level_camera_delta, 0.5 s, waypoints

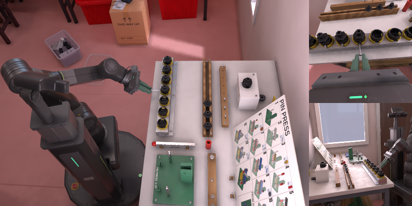R -147 1108 834, 71 70 -6, -9 0 -100, 9. Base. Camera 1155, -9 82 56, 99 11 0

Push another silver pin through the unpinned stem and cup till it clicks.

R511500499500500500492 B500500500
